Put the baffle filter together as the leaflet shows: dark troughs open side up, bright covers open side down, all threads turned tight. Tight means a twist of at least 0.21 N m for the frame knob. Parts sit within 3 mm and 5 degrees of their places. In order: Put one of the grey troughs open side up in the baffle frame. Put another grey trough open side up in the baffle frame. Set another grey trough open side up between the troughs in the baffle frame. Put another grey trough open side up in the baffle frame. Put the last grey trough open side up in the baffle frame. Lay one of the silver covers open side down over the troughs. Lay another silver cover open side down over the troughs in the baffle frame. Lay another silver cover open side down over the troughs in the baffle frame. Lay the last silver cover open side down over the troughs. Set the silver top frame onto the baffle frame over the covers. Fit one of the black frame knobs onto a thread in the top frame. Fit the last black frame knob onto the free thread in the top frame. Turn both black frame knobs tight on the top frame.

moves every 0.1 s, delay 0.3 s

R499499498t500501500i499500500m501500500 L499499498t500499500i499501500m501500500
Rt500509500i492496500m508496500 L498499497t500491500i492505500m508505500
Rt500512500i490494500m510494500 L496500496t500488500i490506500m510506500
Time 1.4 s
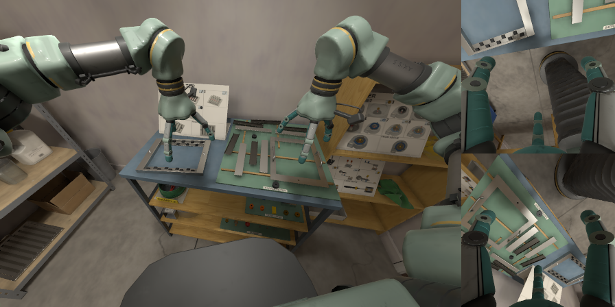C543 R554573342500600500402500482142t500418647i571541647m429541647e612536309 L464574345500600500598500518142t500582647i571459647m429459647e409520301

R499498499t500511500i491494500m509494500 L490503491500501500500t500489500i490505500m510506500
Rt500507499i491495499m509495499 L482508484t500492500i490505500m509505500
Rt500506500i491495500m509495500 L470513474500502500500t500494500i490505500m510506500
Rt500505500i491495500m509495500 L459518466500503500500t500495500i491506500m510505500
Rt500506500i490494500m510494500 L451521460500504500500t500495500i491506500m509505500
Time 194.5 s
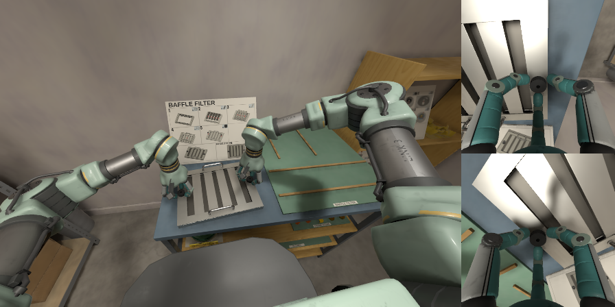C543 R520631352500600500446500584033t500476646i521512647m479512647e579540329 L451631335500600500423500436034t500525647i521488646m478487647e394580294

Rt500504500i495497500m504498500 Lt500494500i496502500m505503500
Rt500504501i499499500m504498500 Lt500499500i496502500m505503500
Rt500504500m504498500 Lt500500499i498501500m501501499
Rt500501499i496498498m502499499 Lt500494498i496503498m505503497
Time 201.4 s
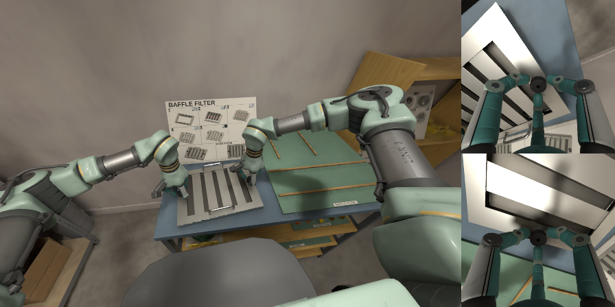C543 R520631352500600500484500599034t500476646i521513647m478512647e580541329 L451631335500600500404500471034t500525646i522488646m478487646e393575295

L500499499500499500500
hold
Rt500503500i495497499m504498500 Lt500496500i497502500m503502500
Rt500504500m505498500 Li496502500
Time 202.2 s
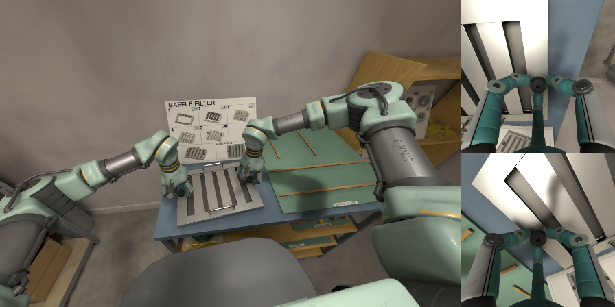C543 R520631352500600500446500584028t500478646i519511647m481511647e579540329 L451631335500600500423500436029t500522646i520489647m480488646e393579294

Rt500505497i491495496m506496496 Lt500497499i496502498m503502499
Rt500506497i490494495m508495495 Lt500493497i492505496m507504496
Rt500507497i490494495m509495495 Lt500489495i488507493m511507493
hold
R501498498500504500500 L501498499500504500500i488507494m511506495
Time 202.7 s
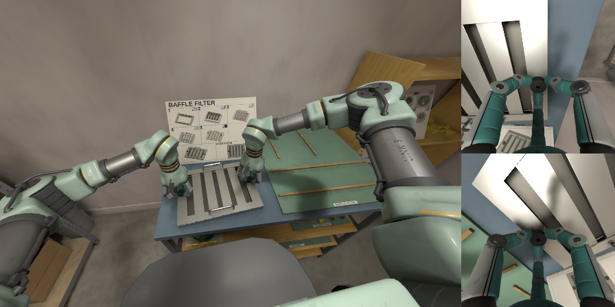C543 R520631352500600500446500584023t500480647i518510647m484510647e579540329 L451631335500600500423500436024t500521647i517490647m483490647e393579294

R501498498500525500500 L501497499500525500500t500491496
R500498498500549500500 L501497499500548500500
R500498498500565500500 L500497499501565500500
R500498498500570500500 L500498499501570500500
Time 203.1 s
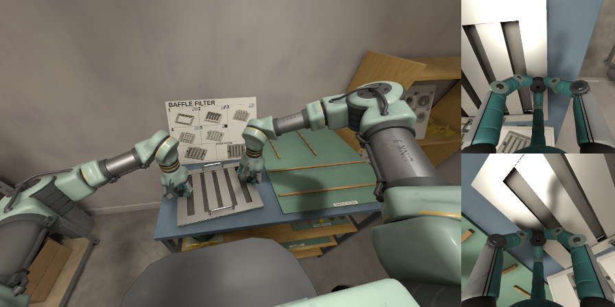C543 R520631352500600500449500586022t500481646i517510646m484510646e579540329 L451631335500600500421500439022t500519646i516490646m483491646e393579294

R500498498500572500500 L500498499501572500500t500494498i493506497m508502497
R500498498500572500500t500508497i488494495m510493495e500507501 L501498499500572500500t500493497i492507496m509503496
R500498499501572500500t500509496i486494494m511492494 L501498499500572500500t500492497i490508495m510503496e501483504
R500498499501572500500m511491493 L500498499500572500500t500491496i489508494m511504495
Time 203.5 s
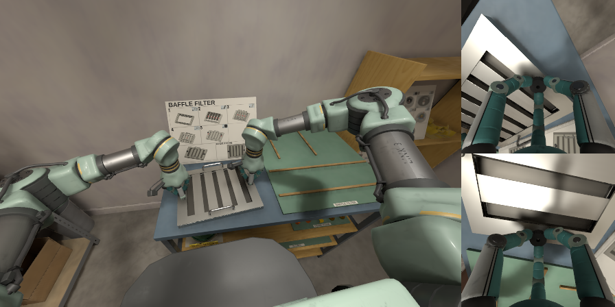C543 R520631351500600500524500597022t500481646i517510646m484510646e580542329 L451631335500600500401500511022t500519646i516490646m483492646e392573295

R500498499500572500500 L500498499500572500500
R501498499500572500500t500509496 L500498499500572500500
R500498499500572500500m512492494 L500498499500572500500
R500498498501572500500 L500498498501572500500
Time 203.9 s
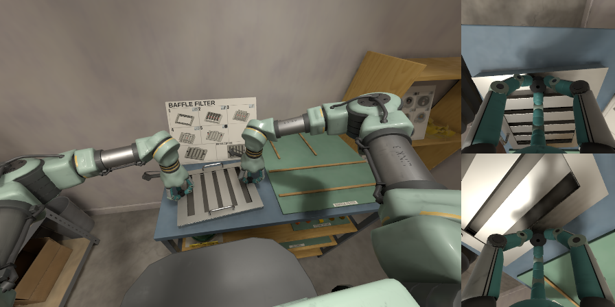C543 R520632351500600500585500552022t500481646i517510647m484510646e582545329 L451632335500600500438500578022t500519646i516491646m484491646e392566296

R500498498501572500500 L500498498501571500500
R500498498500572500500 L500498498500571500500
R500498499500572500500 L500498499500572500500
R500498499500572500500 L500498499500572500500
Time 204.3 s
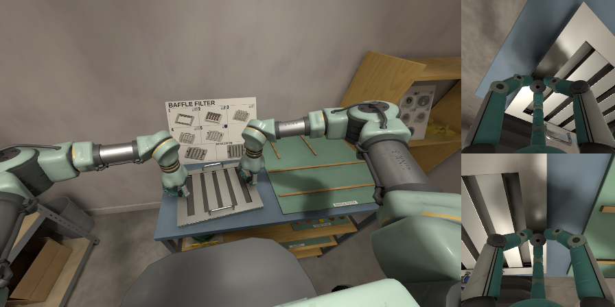C543 R520632351500600500590500456022t500481646i517510647m484509646e583550329 L451632335500600500533500594022t500519646i516491646m484491646e392559298

R500498499501572500500 L500498499500572500500
R500498499501572500500 L500498499500572500500
R500498499500572500500 L500498499500572500500
R500498499500572501500 L500498499501572500500
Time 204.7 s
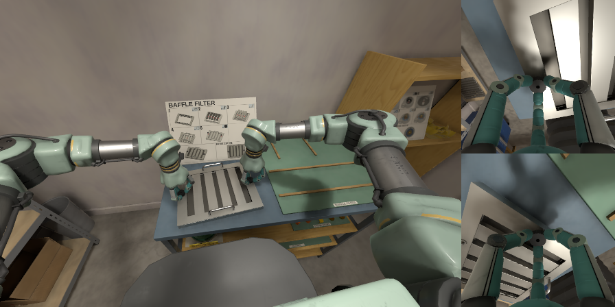C543 R520632351500600500522500402022t500481646i516510647m484509647e585555328 L451632335500600500594500534022t500519646i516491646m483491646e393553299

R500498499500572500500 L500498499501572500500
R500498499500572500500 L500498499500572500500
R500498499500572500500 L500498499500572500500
R501498499500572500500 L500498499500572500500
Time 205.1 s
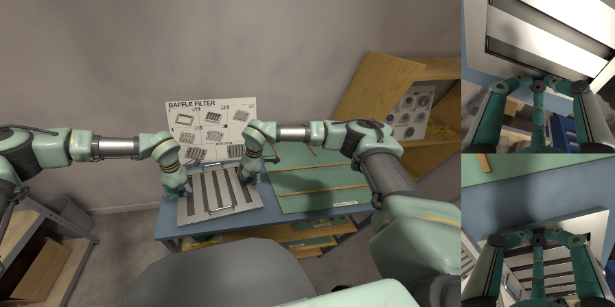C543 R520632351500600500438500422022t500481646i516510647m484509647e586561327 L451632335500600500586500448022t500519646i516491646m483491646e395548299

R501498499500572500500 L500498499500572500500
R501498499500568500500 L500498499500568500500
R500498499501547500500 L500498499500547500500
R500498498501524500500t500508497i489494495m510493495 L501498499500524500500
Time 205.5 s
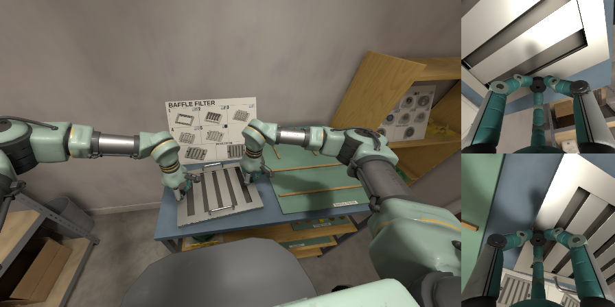C543 R520632351500600500400500500022t500481646i517510647m484510647e586567327 L451632335500600500513500401022t500519646i516491646m483491646e397543300

Ri487493494m511492494 Li489509494m512503495
R500498499500501500500t500506498i490495496m508494496
Rm509494495
hold
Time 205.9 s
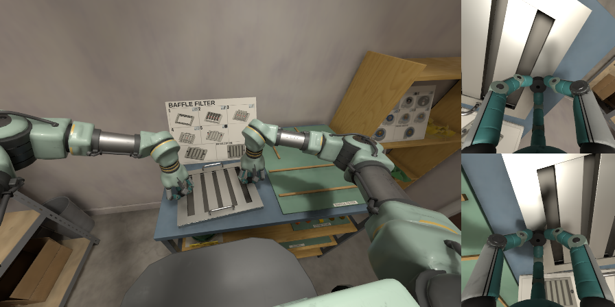C543 R520632352500600501414500550022t500481646i517510647m484510647e586572326 L451632335500600500461500408022t500519646i516491646m483491646e398540300

R501498498500498500500t500505498i493496497m507496497 L501498499500498500500t500493497i492506495m509503496
R501498498500492500500t500502499i497499499m502498499 L501498499500492500500t500498499i497502499m503501499
R501498499500482500500t500499500i501500500m499500500 L500498499500482500500t500501500i501500500m499500500
R500499499500463500500t500498500i502501500m499501500 L500498498501463500500t500502500i502499500m498499500
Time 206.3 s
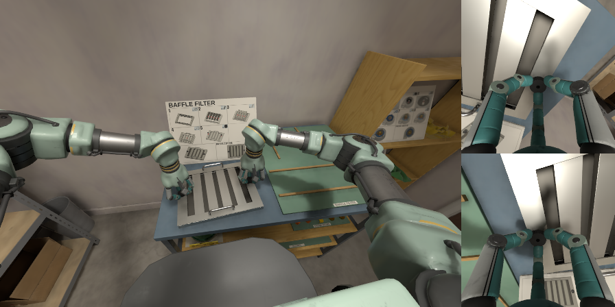C543 R520632352500600500414500551022t500481647i517510647m484509647e586572326 L451632335500600500461500408022t500519646i516491646m484491646e398540301

R500499499500446500500t500497500i503501500m498502500 L500498498500446500500t500502500i502498500m497498500
R500499499500435500500t500496500i504502500m497503500 L500499498500435500500t500503500i502497500m497498500
R500499499500431500500m496503500 L500499499500431500500t500502500i502498500
R500498499500430500500 L500499499500430500500
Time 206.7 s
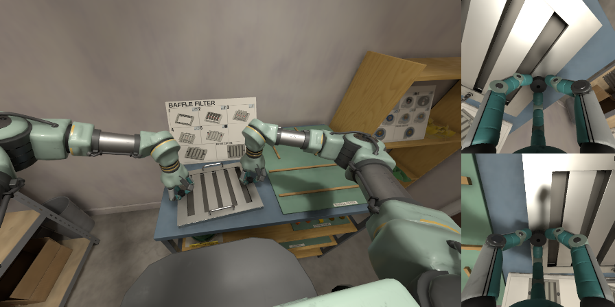C543 R520632352500600500405500531026t500479647i518511647m482510647e586571326 L451632335500600500481500402026t500522647i518491647m482490646e398541300

R500498498500429500500m499500500 L499499499500429500500i502499500
R500498498500429500500i500500499 L499499499500429500500t500501500m499500500
R500499499500430500500 L500499498500430500500i501499500
R500498499501430500500 L500499498500430500500
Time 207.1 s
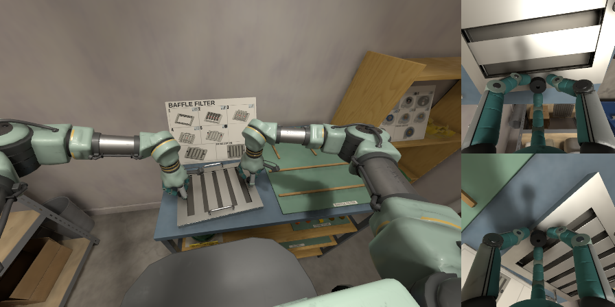C543 R520632352500600500413500451034t500475647i521513647m478513647e586565327 L451632335500600500559500420031t500524647i520489647m480488646e396545300

R500499499501430500500 L500499498500430500500
R500498498500429500500 L500499499500430500500
R500498499500430499500 L500499499500430500500
R500498499500430500500 L500499499500430500500
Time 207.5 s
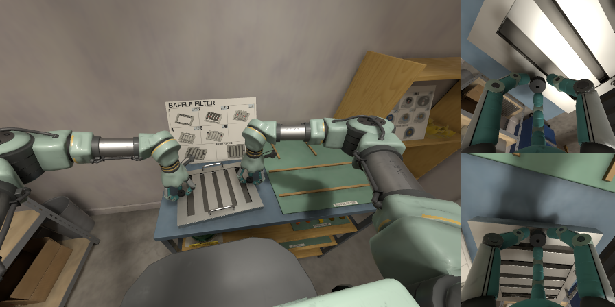C543 R520632352500600500493500400034t500475647i521513646m478512647e585559328 L451632335500600500600500505034t500525647i522488647m479488646e394549299

R499499499500430500500 L500499499500430500500e498521498
R499499499500429500500 L500499499500430500500
R500499499500429500500 L500499499500429500500
R500498499500430500500 L500499499500430500500
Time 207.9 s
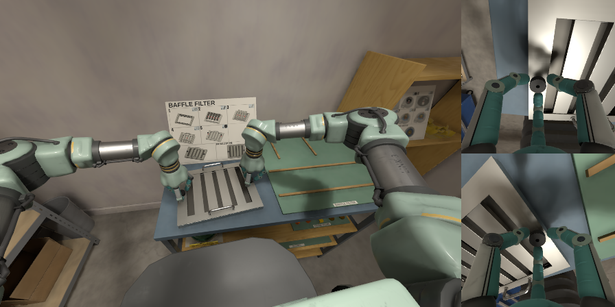C543 R520632351500600500572500430034t500475647i521513646m478512647e584554328 L451632335500600500560500580034t500525647i522488647m479488646e393555298

R500498499500430500500 L500499499500430501500
R500498499500430500500 L500499499500430501500
R500499498500429500500 L500498499500430500500
R500499499500429500500 L500499498500430500500
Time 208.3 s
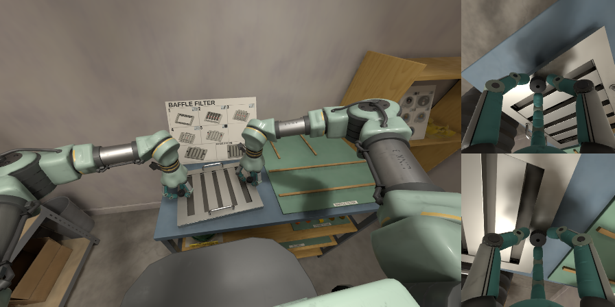C543 R520632352500600500599500511034t500475647i521513646m478512647e583549329 L451632335501600500478500597034t500525647i522488647m479488646e392562297

R500499498500430500500 L500499498500430500500
R500498499500430500500 L500499498500430500500
R500499499500430500500 L500499499500430500500
R501499499500429500500 L500499499500430500500
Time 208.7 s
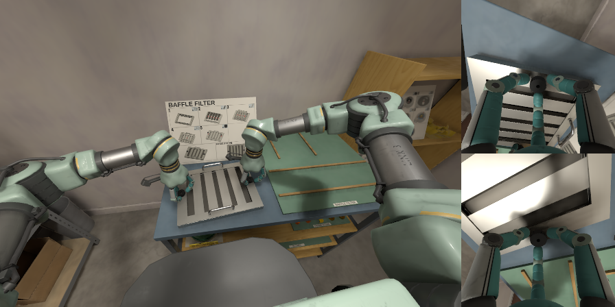C543 R520632352500600500555500583034t500475647i521513646m478512647e581545329 L451631335500600500411500546034t500525647i522488647m479488646e392568296

R500499499500434500500 L500499499500434500500
R500498499500454500500 L500499499500454500500
R500498499500477500500 L500499499500477500500
hold
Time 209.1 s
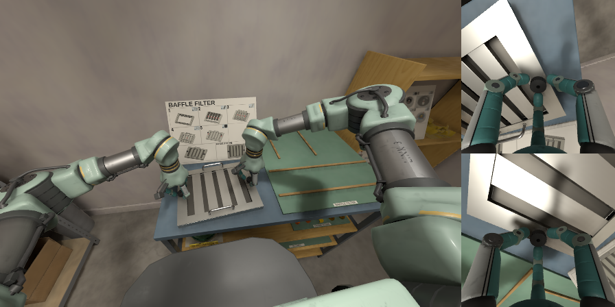C543 R520632352500600500472500596034t500475647i521513646m478512647e580541329 L451632335500600500408500461034t500525647i522488647m479488646e393575295

L501498499
hold
hold
hold
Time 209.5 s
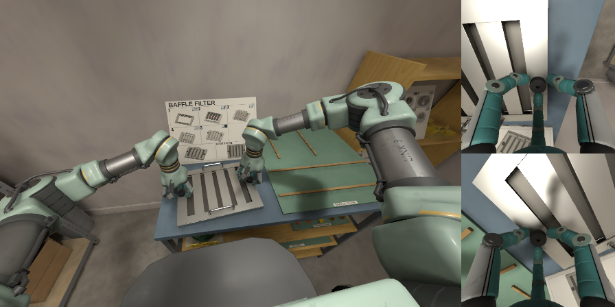C543 R520632352500600500444500583034t500475647i521513646m478512647e579540329 L451632335500600500424500435034t500525647i522488647m479488646e393579294

Rt500506499i497497500m506497499 Lt500495500i495502500m504502500
hold
Rt500505500i496498500 Lt500495500i495503500m504502500
Rt500499500i496498500m504498500 Lt500495500i495503500m504502500
Rt500499500i496498500m499500500 Lt500500499i499501500m504502500
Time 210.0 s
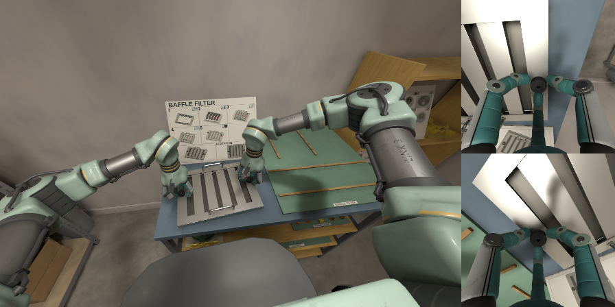C543 R520632352500600500445500583029t500478646i520512646m481511647e579540329 L451631335500600500423500436029t500522647i520489647m480489646e393579295

Rt500503499i498499499m502498499 Lt500497498i496502498m503502498
Rt500507498i494497497m507496497 Lt500493497i491505495m508504496
Ri494496497m508496497 Lt500491497i489507494m510506495
R500499498500513500500t500507497i492496496m508496496 L500499499500513500500t500493497i491505495m508505496
R499498498500537500500i492495496m509495496e498501501 L499499499501537500500
R499498499500558500500m508495496 L499498499501558500500i492505496
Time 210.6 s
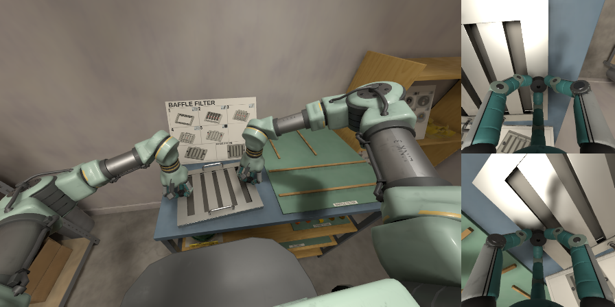C543 R520632352500600500445500583024t500480646i517510647m483510647e579540329 L451631335500600500423500436024t500520646i517490647m483490647e394579295

R499498499500569500500i492496496 L499498499501568500500m508504496
R499498499501571500500i491496496m509494496 L500498499500571500500
R500498499501572500500t500508497i490495495m510494495 L500498499500572500500t500492497i490507495m510505495
R500498499500572500500t500509496i489494494m511493494 L500498500500572500500t500491496i489507494m511506494
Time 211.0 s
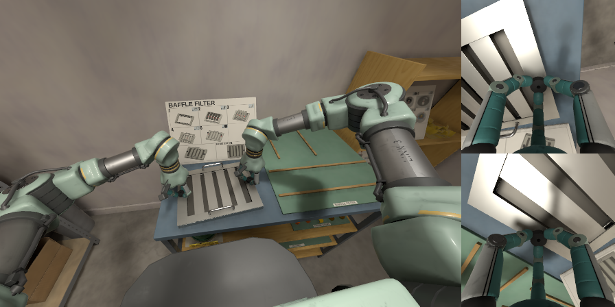C543 R520632351500600500478500598022t500481646i517509646m484510646e579540329 L451632335500600500405500468022t500519646i516490646m483491646e392576295

R500498499500572500500i488494494m512493494 L500499500500572500500t500490496m512506494
R500498499500572500500 L500498499501572500500i488507494
R500498499500572500500t500509496 L500498499501572500500
R500498499501572500500 L501498499500572500500
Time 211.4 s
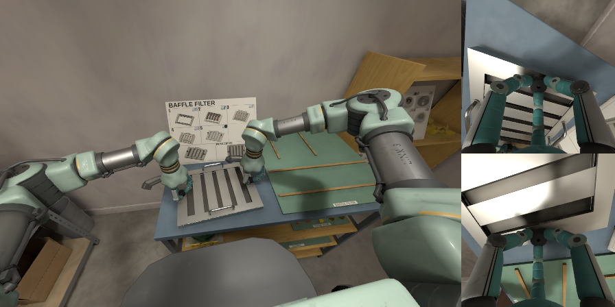C543 R520632351500600500562500579022t500481646i517510646m484509646e581544329 L451632335500600500415500553022t500519646i516491646m483491646e392568296

R500498499501572500500 L501498499500572501500
R501498499501572500500 L501498499500572500500
R501498499500572500500 L501499499500572500500
R501498499500572500500 L501498498500572500500
